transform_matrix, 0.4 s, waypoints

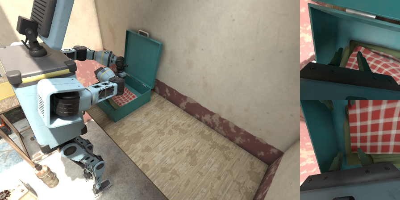R 404 190 81, 27 22 -94, 9 -98 -20, 44. L 537 195 84, -4 14 -99, 1 -99 -14, 44. Base. Camera -82 -854 924, 52 54 -66, 74 -68 2
right matrix: 0.960 0.089 0.266 0.404 0.030 -0.975 0.219 0.190 0.279 -0.202 -0.939 0.081; gripper: 0.044
left matrix: 0.999 0.012 -0.039 0.537 0.018 -0.990 0.137 0.195 -0.037 -0.137 -0.990 0.084; gripper: 0.044
base: 0.000 0.000 0.000

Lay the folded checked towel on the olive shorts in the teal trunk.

right matrix: 0.952 0.094 0.291 0.396 0.033 -0.978 0.208 0.144 0.304 -0.188 -0.934 0.173
left matrix: 0.999 -0.054 -0.002 0.530 -0.054 -0.996 0.066 0.156 -0.006 -0.066 -0.998 0.201
